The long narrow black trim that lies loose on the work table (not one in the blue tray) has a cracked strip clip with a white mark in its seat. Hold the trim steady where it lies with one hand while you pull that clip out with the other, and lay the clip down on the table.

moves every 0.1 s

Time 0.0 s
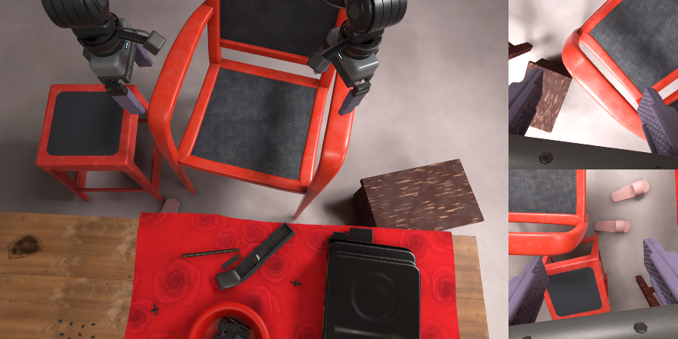C572 R448658341514599496495496400094e422617430 L541666344490599492459504591094e528619436

hold
B500504500
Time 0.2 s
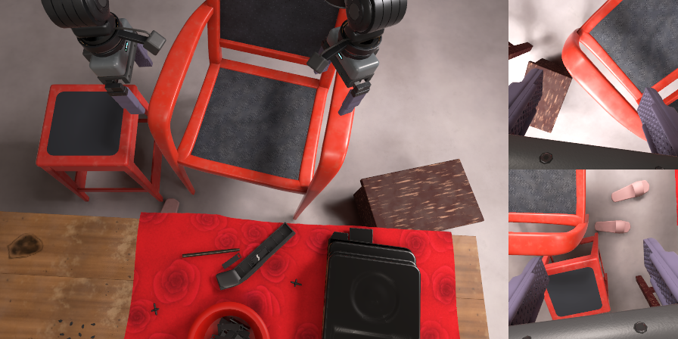C572 R448658341514599496495496400094e422617430 L541666344490599492459504591094e528619436

B500515500
B500529500
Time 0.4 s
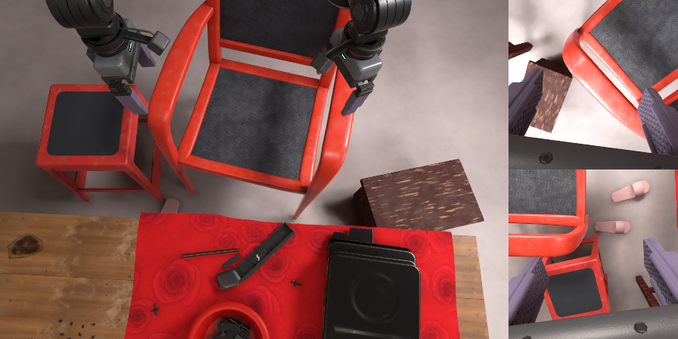C572 R451658341514599496495496400094e424617430 L544666344490599492459503591094e530619436

B500542501
B500552501
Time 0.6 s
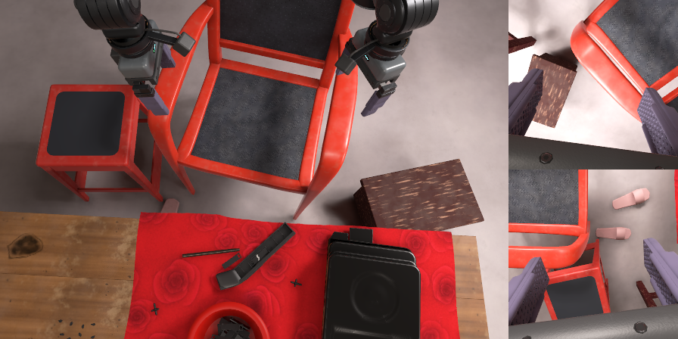C572 R463658340514599496496496400094e433617430 L556666343491599492459504591094e540619436

B500557501
B500558500
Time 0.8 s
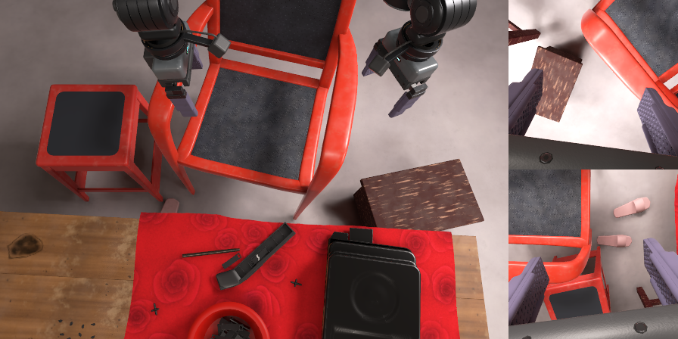C572 R476658339514599496496496400094e446617429 L569666343491599492459504591094e552619435

B500555500
B500549501
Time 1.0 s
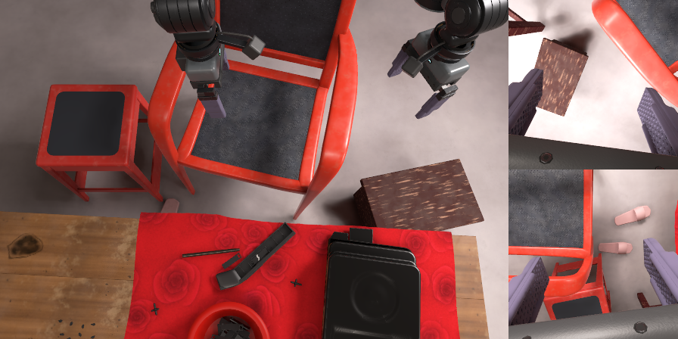C572 R489658339514599496496496400094e459617428 L582666342491599492459504591094e565619434

B500539501
B500527500
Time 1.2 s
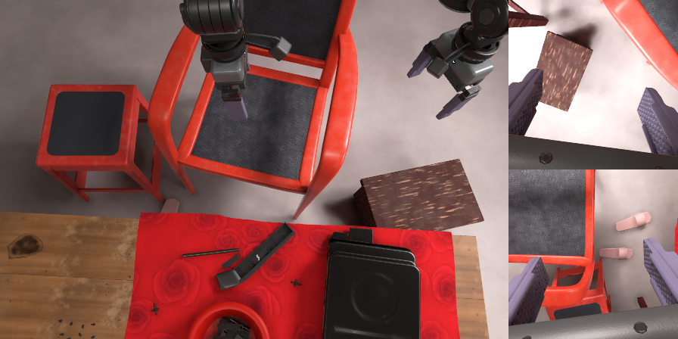C572 R497658338514599496496496400094e468617427 L590666342491599492459504591094e574619434

B500513500
hold
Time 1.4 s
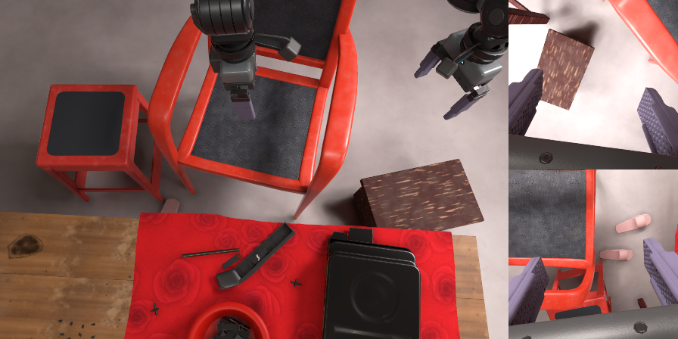C572 R499658338514599496496496400094e472617427 L592666342491599492459504591094e578619434

hold
hold
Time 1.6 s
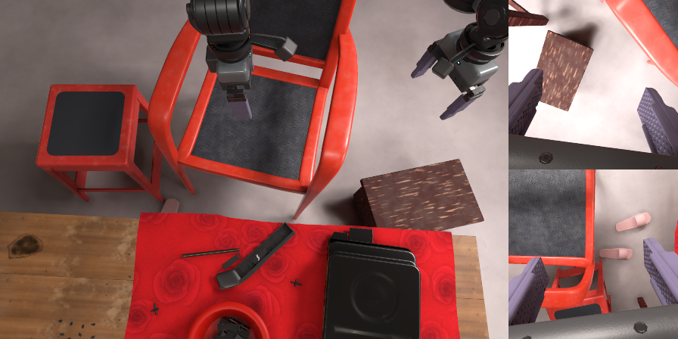C572 R498658338514599496496496400094e471617427 L591666342490599492459504591094e577619434

hold
hold
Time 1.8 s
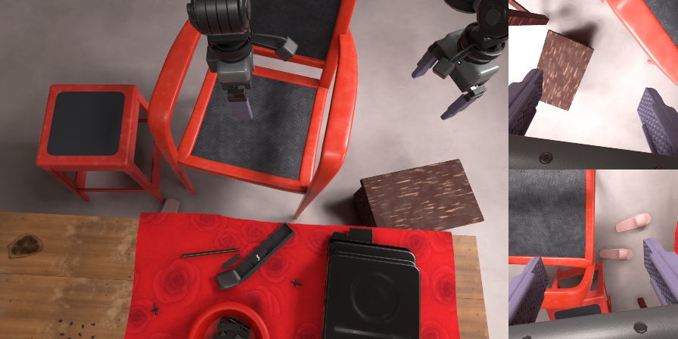C572 R498658338514599496496496400094e471617427 L591666342490599492459504591094e577619434

hold
hold
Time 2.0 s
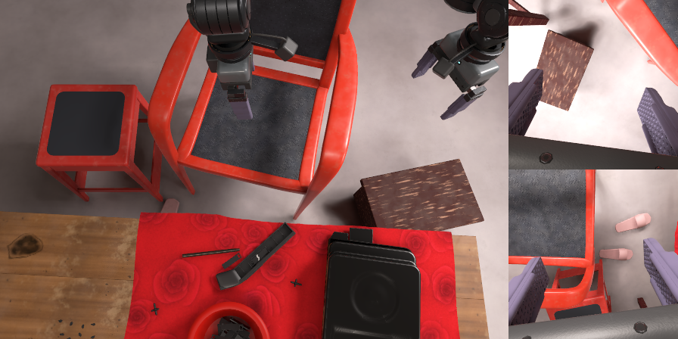C572 R498658338514599496496496400094e471617427 L591666342490599492459504591094e578619434

L499499498499501500500
L496497490498505499500
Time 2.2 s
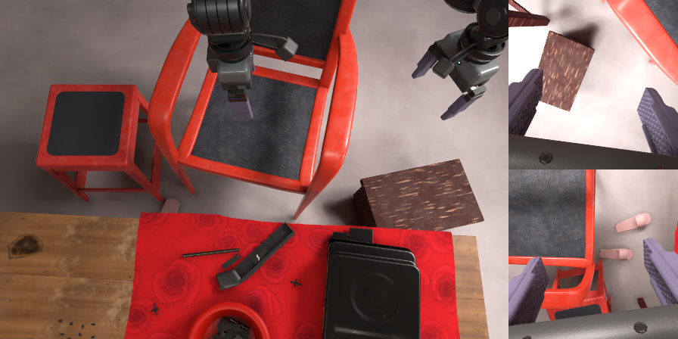C572 R498658338514599496496496400094e471617427 L591666341490599491460505592094e577619434

L491494476495510497500
L485489461491516494500
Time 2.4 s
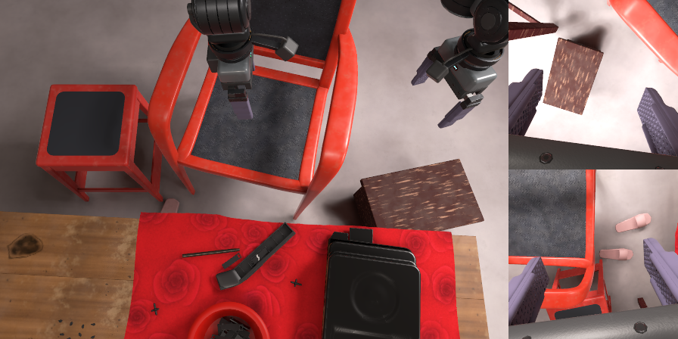C572 R498658338514599496496496400094e471617427 L588664334493599487470510595094e578619431

L478483449487523492500
L469476440484529491500
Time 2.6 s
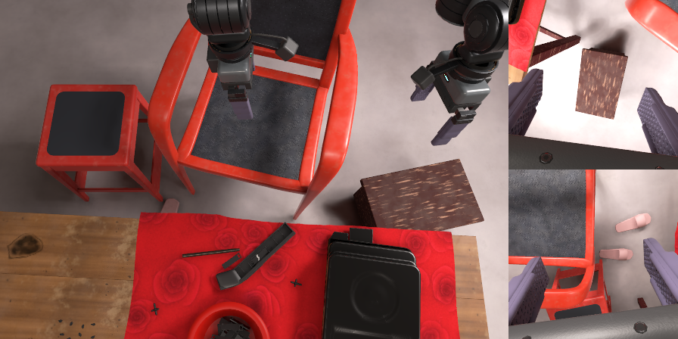C572 R498658338514599496496496400094e471617427 L583660322496597478490522597094e579619425

L460469432481533489500
L450463429479538487500e507490461
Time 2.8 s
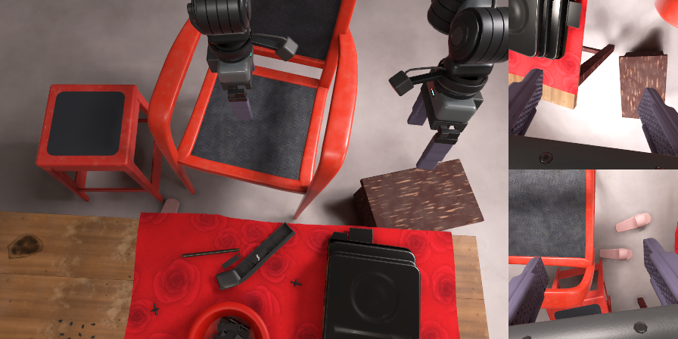C572 R498658338514599496496496400094e471617427 L573653306497593464518536592094e580617417

L441458430477542486500e509487458
L434455436477544485500e509483456
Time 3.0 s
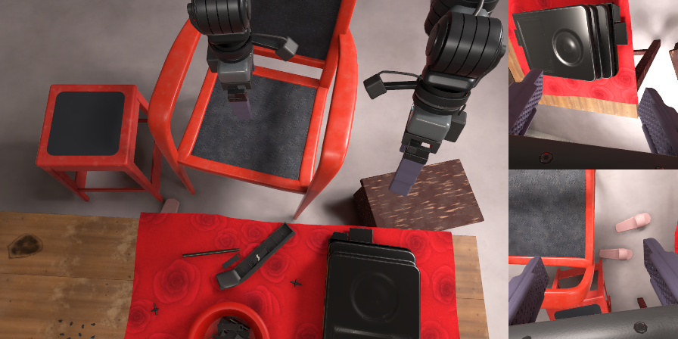C572 R498658338514599496496496400094e471617427 L559643291493587450550546573094e582614408

L429455446477546484500e508479455
L428458458478547483500e508476456
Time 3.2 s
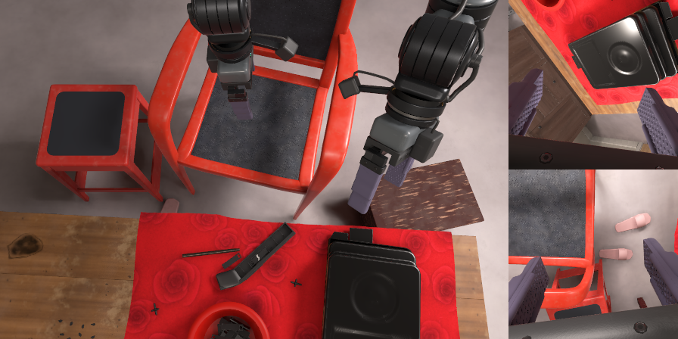C572 R498658338514599496496496400094e471617427 L543633280484579440577547542094e584609397

L432465471481547483500e509472457
L441474483484546483500e510470460
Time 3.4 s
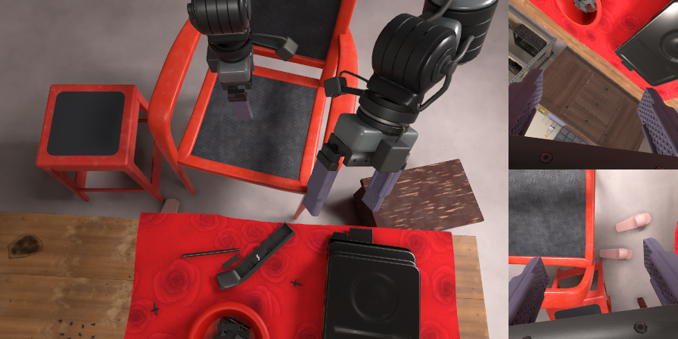C572 R498658338514599496496496400094e471617427 L529626275473573437592539505094e586603388

L453483493487543483500e510469464
L466491501491539483500e510468468
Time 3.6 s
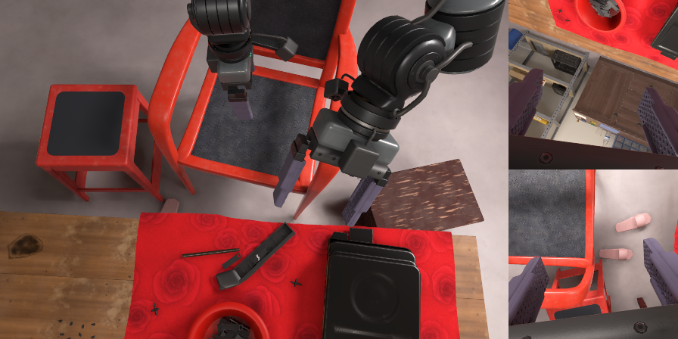C572 R498658338514599496496496400094e471617427 L519623274464572441593525473094e588596379

L479496506494535484500e509468472
L491500508497530486500e509470476
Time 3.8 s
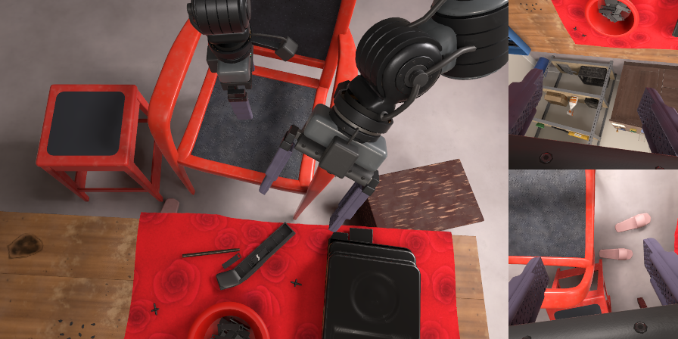C572 R498658338514599496496496400094e471617427 L516623276458574447585512450094e590589373

L500503509499526487500e508472480
L506503508501521489500e506476484
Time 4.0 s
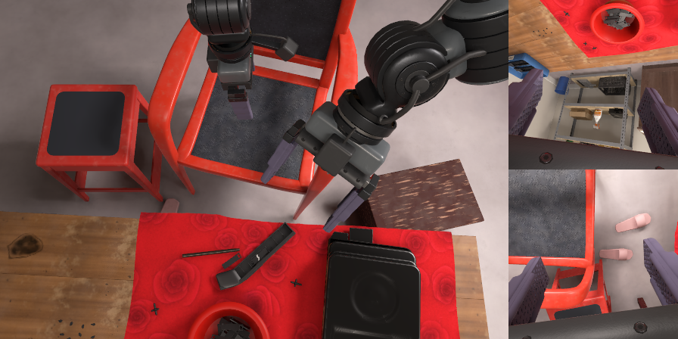C572 R498658338514599496496496400094e471617427 L516624277457578455576504435094e592583369

L509502506502515492500e505480488
L508502505502510494500e504486493
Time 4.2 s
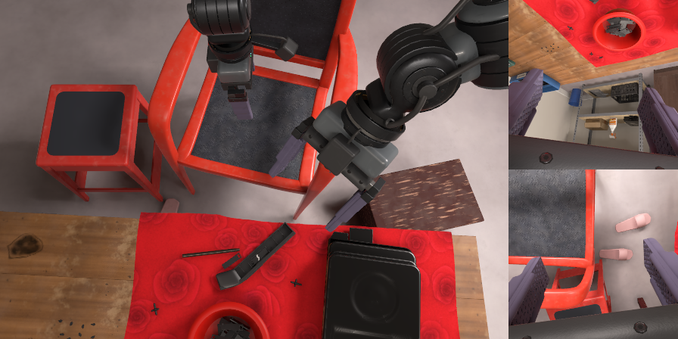C572 R498658338514599496496496400094e471617427 L519624278457581460569501428094e593579366

L505501503501506497500e502491495
hold
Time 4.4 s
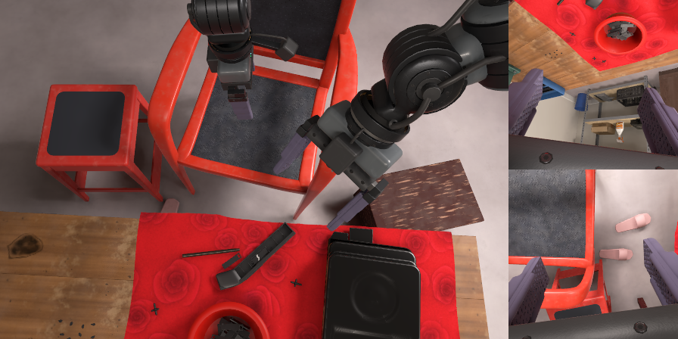C572 R498658338514599496496496400094e471617427 L519624279457582462566500425094e594577365

hold
hold
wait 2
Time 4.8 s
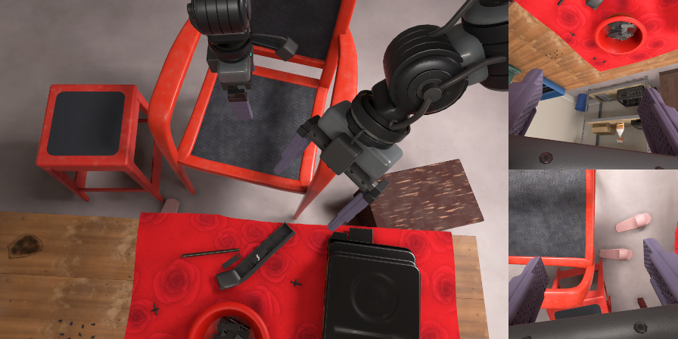C572 R498658338514599496496496400094e471617427 L519624279457582462566500425094e594576365

R500500499499499500500
R500499496498497501500
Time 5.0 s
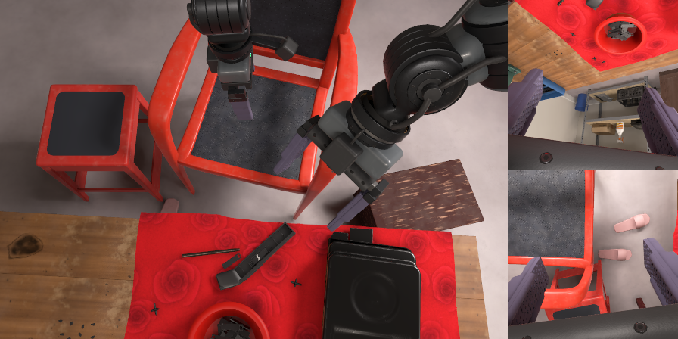C572 R498658338514599495497495400094e471617427 L519624279457582462566500425094e594576365

R500499492497493502500
R499498487494489503500
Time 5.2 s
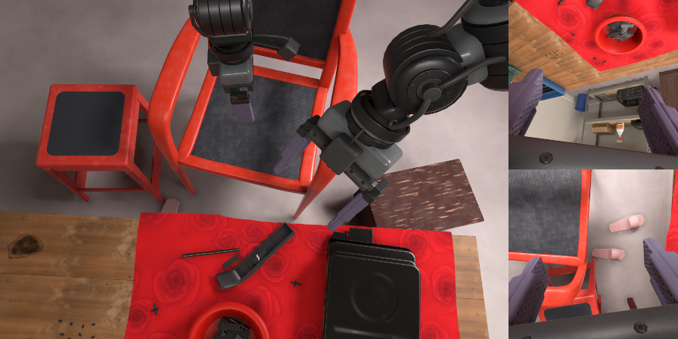C572 R498658336512599493504492400094e471617426 L519624279457582462566500425094e594576365

R499497482492486505500
R499497479490482506500
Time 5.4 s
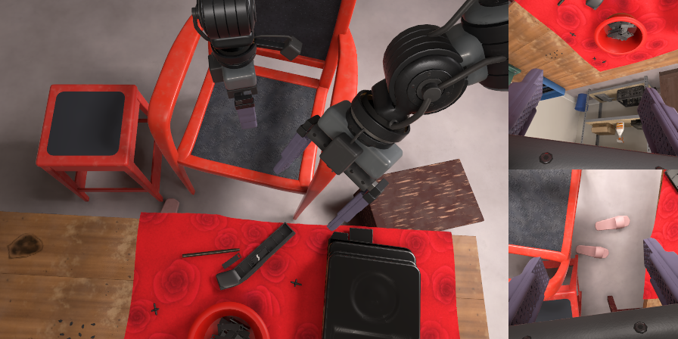C572 R498657331509599487516486402094e470617425 L519624279457582462566500425094e594576365

R500495475489478508500
R500494471488475510500
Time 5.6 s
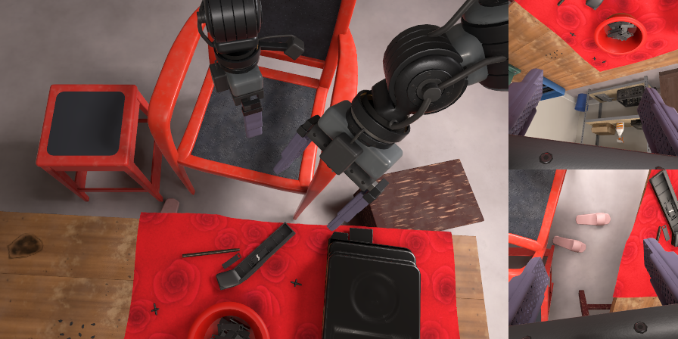C572 R498656325505598480535479409094e467616422 L519624279457582462566500425094e594577365

R500492467486471511500
R501491465485468513500e489495484
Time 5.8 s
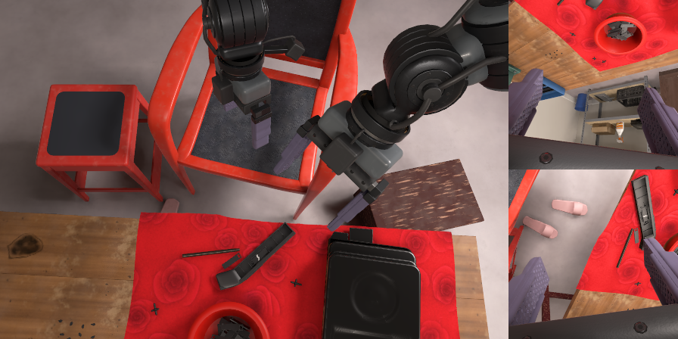C572 R498654318502595470557474422094e464616418 L519624279457582462566500425094e594577365

R502489463485466515500
R503488462485463518500
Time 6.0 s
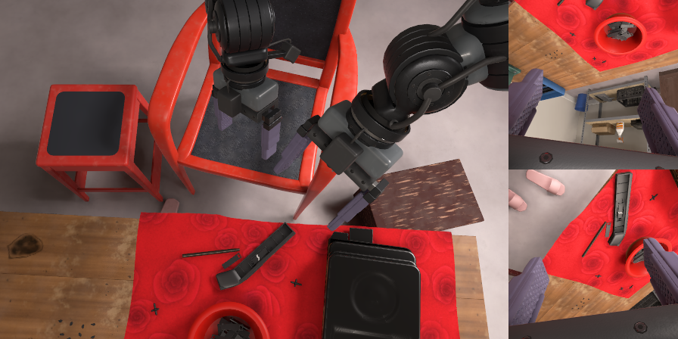C572 R499652309500592460579476444094e462614414 L520624279457582462566500425094e594576365

R503487461484461520500e483492480
R504486462484460522500e484490480
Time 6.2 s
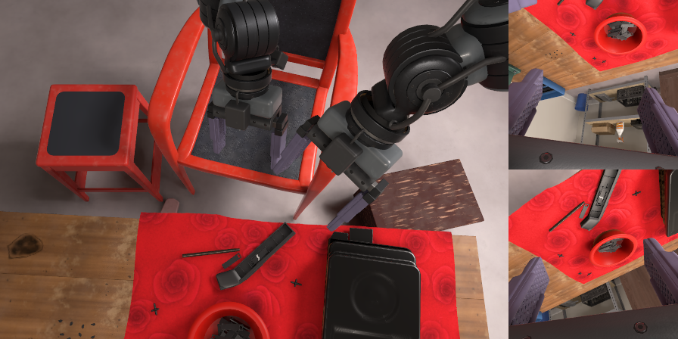C572 R499649301499586449595485473094e458612409 L519624279457582462566500425094e594577365

R506486463484458525500e482488479
R505486463484457528500e481487478
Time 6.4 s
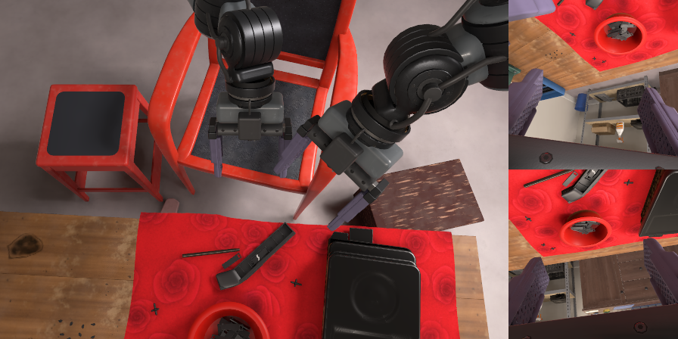C572 R500646292501579439600504507094e454609404 L519624279457582462566500425094e594576365

R503487465485457530500e480486479
R503488468485457531500e480484479
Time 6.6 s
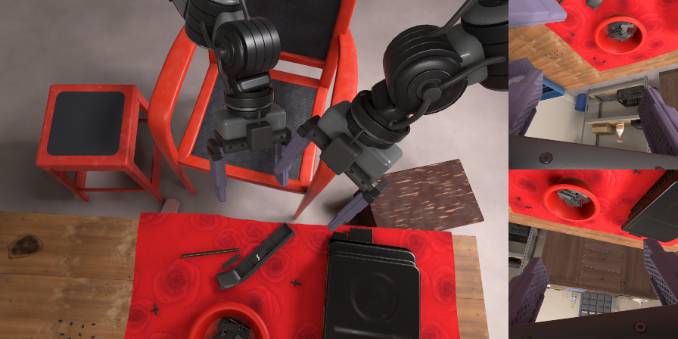C572 R501643285504572431588530537094e450606399 L519624279457582462566500425094e594577365

R501489471485458532500e479482480
R498491474486459533500e479481481
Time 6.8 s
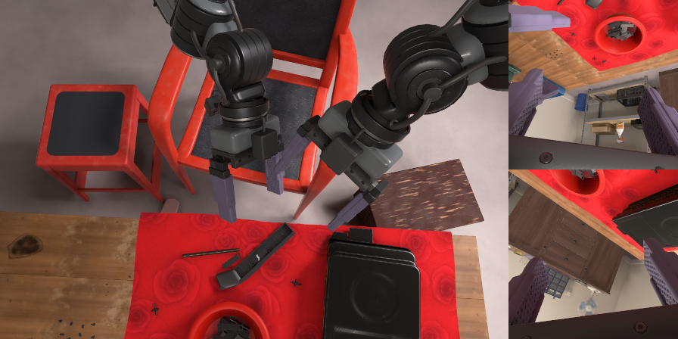C572 R501641278510566425562554556094e445602395 L519624279457582462566500425094e594576365

R497492477486459534500e480480481
R497492480486460534500e481479482
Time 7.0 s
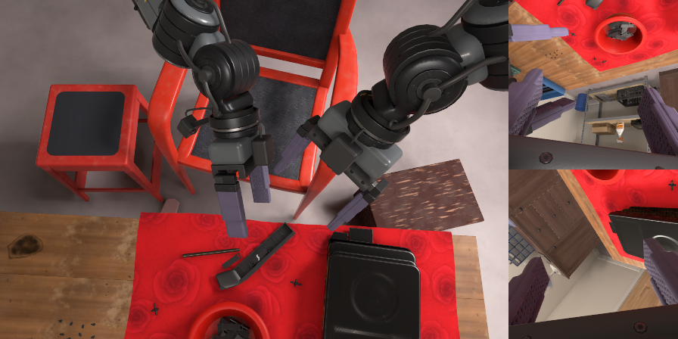C572 R500639273517561423525573564094e441598391 L519624279457582462566500425094e594576365

R499492483486462533500e484478482
R503490485486463532500e487477483
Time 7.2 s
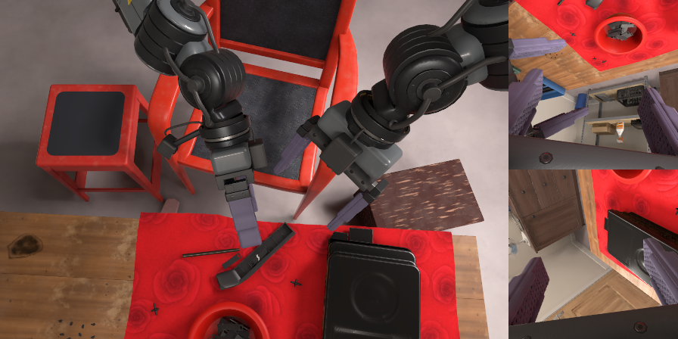C572 R501637270524558422487581557094e437593387 L519624279457582462566500425094e594576365

R507488488485465531500e490478483
R510487491484467529500e491478484
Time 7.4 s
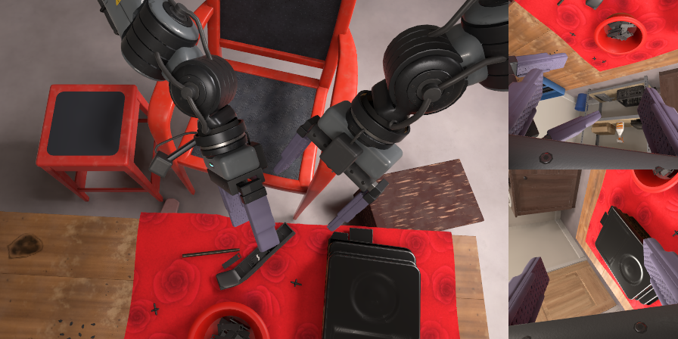C572 R502634267531556423455580540094e435588383 L519624279457582462566500425094e594576365

R512487494484468528500e494478485
R511487495484469527500e495479487
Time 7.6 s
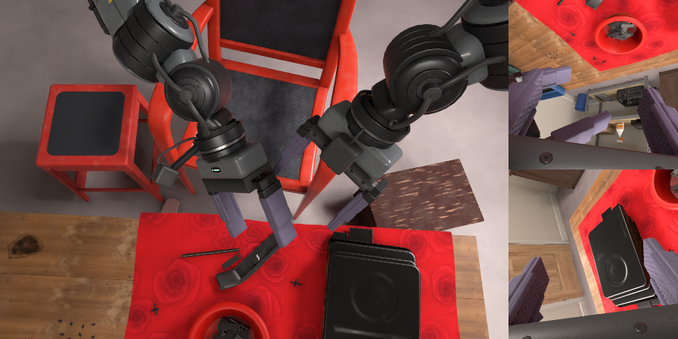C572 R505631266538554425431571516094e433583379 L519624279457582462566500425094e594576365

R508488495484471525500e496480488
R506490497484474524500
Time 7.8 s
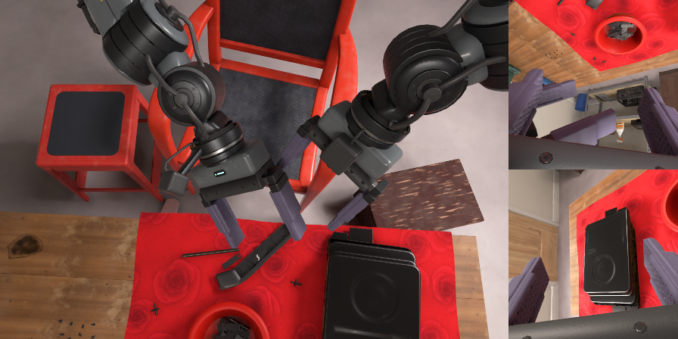C572 R507629265544552427418557492094e432578377 L519624279457582462566500425094e594577365

R503491498485476522500
R501492498487478520500
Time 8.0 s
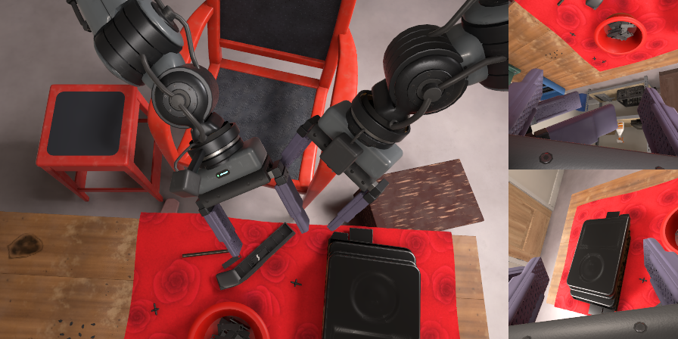C572 R507627265548552429413540471094e431574374 L519624279457582462566500425094e594576365

R499493498488480519500
R498494499489482517500
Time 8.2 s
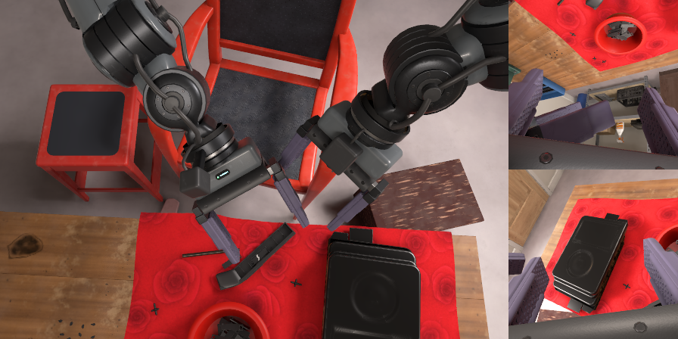C572 R507625264551553432414524455094e431570373 L519624279457582462566500425094e594576365

R497495499490484514500
R496496499492487511500
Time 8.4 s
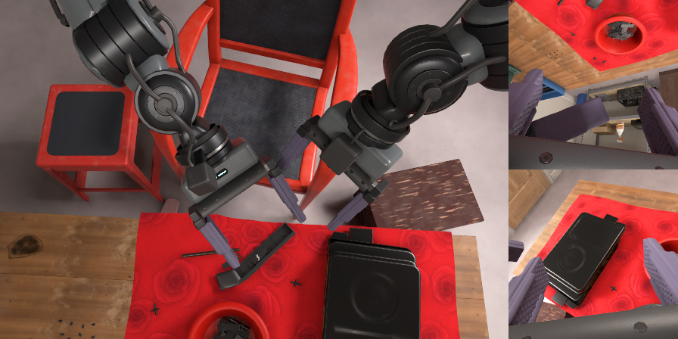C572 R506624264553553434418512443094e430566371 L519624279457582462566500425094e594576365

R496496499493490509500
R497497499495492508500
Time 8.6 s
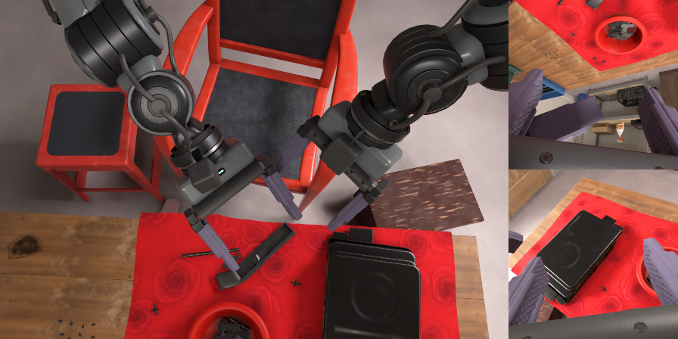C572 R505624264554554435422503437094e430564371 L519624279457582462566500425094e594576365

R498498500496494506500
R499499500498496503500
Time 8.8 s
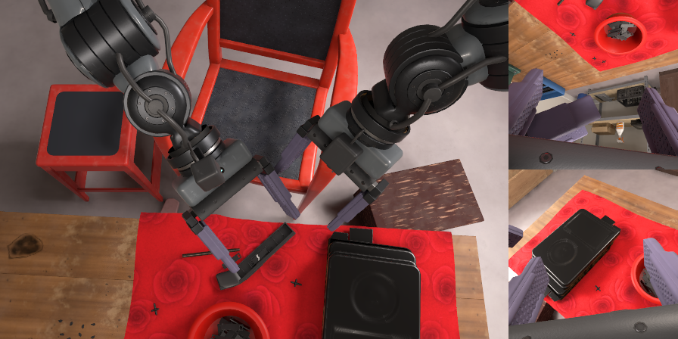C572 R505623264555554436425499434094e429563370 L519624279457582462566500425094e594576365

hold
hold
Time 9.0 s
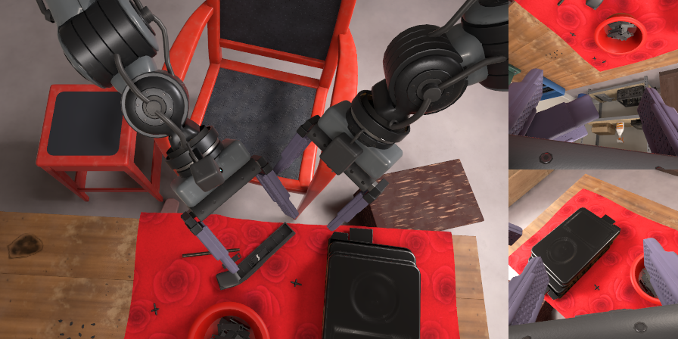C572 R505623264555555437425498434094e429562370 L519624279457582462566500425094e594576365

R500500500500500500500
R500501500e500505501 L500501500
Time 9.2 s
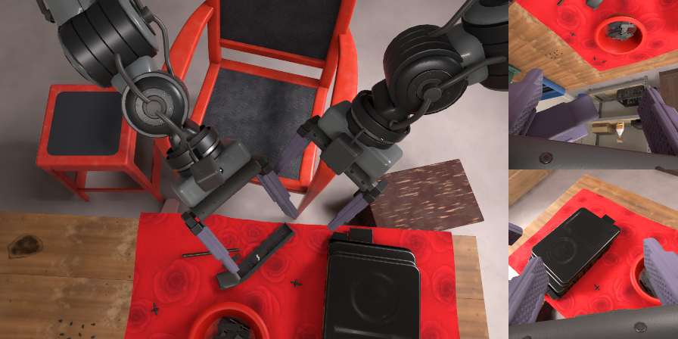C572 R505623264555555437425498433094e429562370 L519624279457582462566500425094e594576365

R500504500e500508501 L500504500
R500509500e500510501 L500508501e500508500
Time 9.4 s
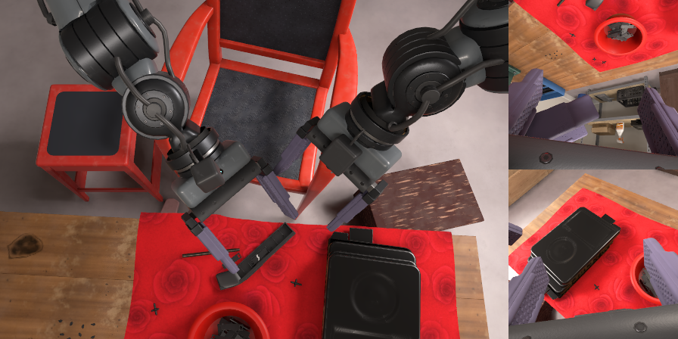C572 R505625264555555437425498434094e429564370 L519626279457582462566500425094e594577365

R500513500e500513500 L500513501e500512500
R500517500e500517500 L500517500e500517500
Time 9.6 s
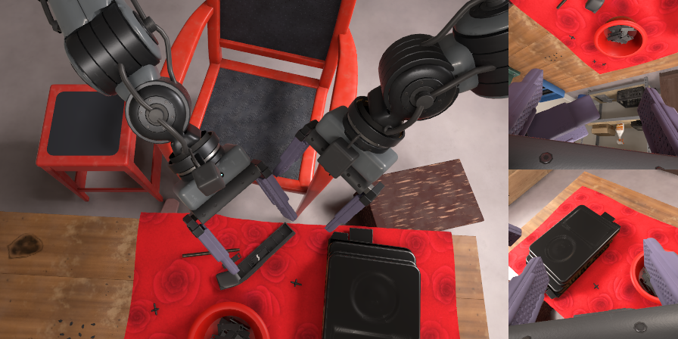C572 R505628264555555437425498434094e430567370 L519629279457582462566500425094e594580365

R501520501e500520500 L500520500e499520500
R501522500e501521500 L500523500e499521500
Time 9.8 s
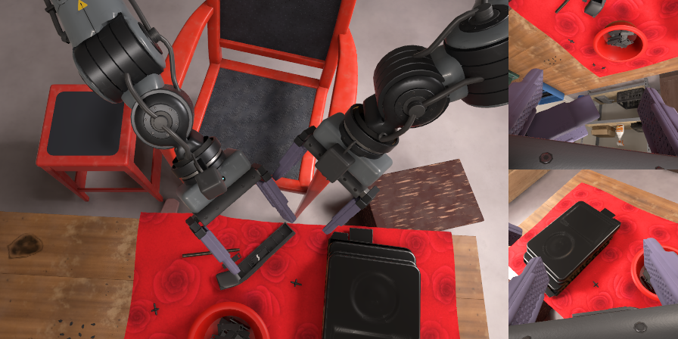C572 R505633264555555437425498434094e430572370 L519634279457582462566500425094e594585365

R500526500e502523500 L500526500e500522501
R500524500e501522500 L500523500e500521500
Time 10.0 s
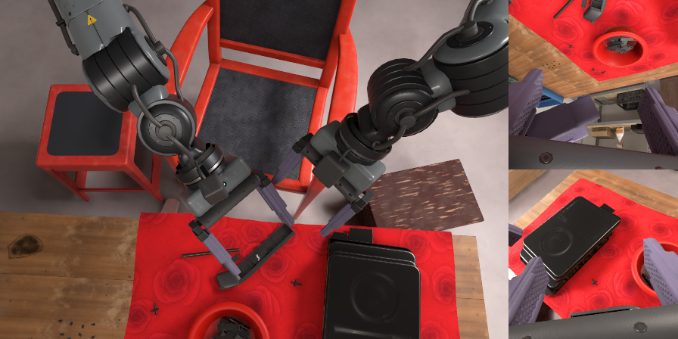C572 R505639264555555437425498433094e430577370 L519640279457582462566500425094e594589365

R500521500e500521500 L500521500e500521500
R500519499e499520500 L500519499e500521500
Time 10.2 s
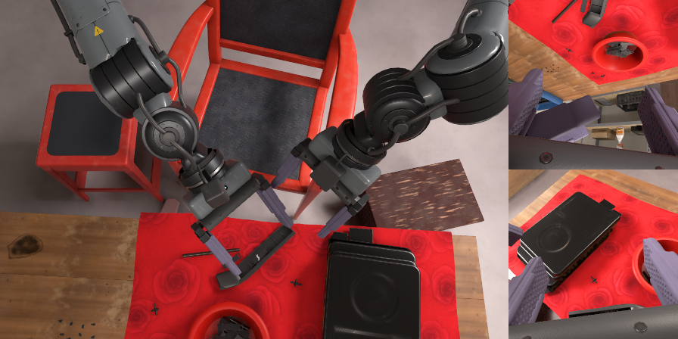C572 R505643264555555437425498434094e430581370 L519644279457582462566500425094e594594365

R500522500e500522500 L500522500e500521500
R500520501e499521500 L500520500e500520500
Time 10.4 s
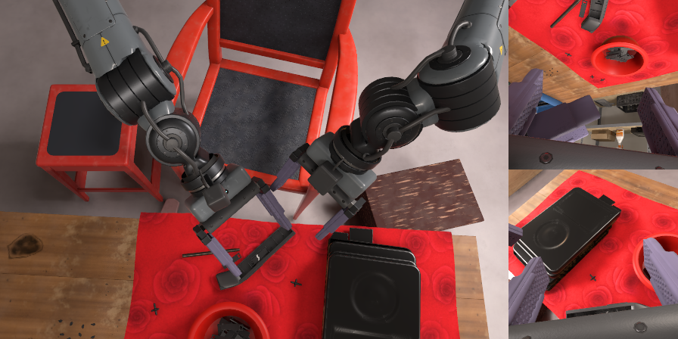C572 R505648264555555437425498434094e430586370 L519649279457582462566500425094e594599365

R500520501e499520500 L500520500e500521500
R499521499e500521500 L500521500e500521500
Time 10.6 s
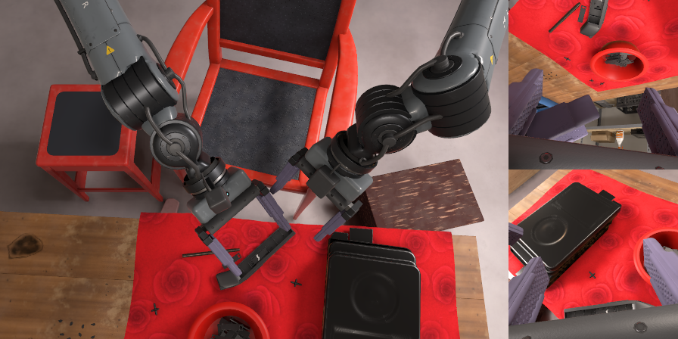C572 R505653264555555437425498434094e430591370 L519654279457582462566500425094e594604365

R500522499e501522500 L500522500e500521500
R501520500e500521500 L500520500e500521500
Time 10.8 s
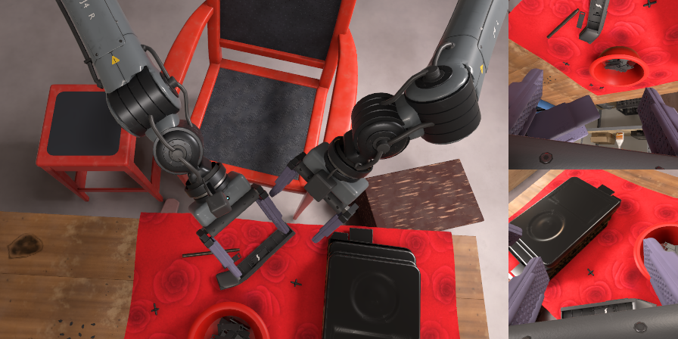C572 R505658264555555437425498433094e430596370 L519659279457582462566500425094e594608365

R500520500e499521500 L500520500e500521500
R499522500e499521500 L500521500e500521500
